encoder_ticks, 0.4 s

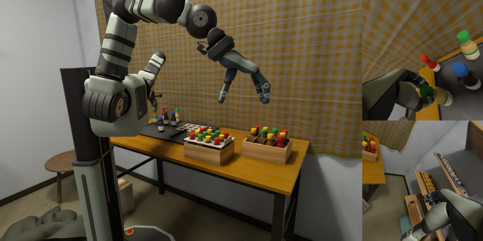R joints 166 -15 -45 110 -47 -25 0, 470 -305 379, 0 0 -100, 100 0 0, 81, tips 13 -10 103, 18 89 104, 3 90 105, -11 90 102. L joints 161 55 -107 94 -32 7 11, 3 743 127, 0 1 -100, 3 -100 -1, 20, tips 13 -22 104, 20 -55 105, 5 -55 105, -8 -34 50. Torso joints 675. Base. Camera 377 -825 472, -11 96 -27, 99 10 -4
3935,1883,1534,3298,1512,1763,2051,81,13,-10,103,18,89,104,3,90,105,-11,90,102,3876,2669,829,3115,1689,2125,2170,20,13,-22,104,20,-55,105,5,-55,105,-8,-34,50,675,0,0,2048

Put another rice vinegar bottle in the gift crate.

3934,1883,1534,3298,1513,1763,2050,81,13,-10,103,18,89,104,3,90,105,-11,90,102,3856,2527,799,3155,1646,2023,2192,6,14,-34,101,19,-49,103,5,-49,103,-8,-34,48,675,0,0,2048
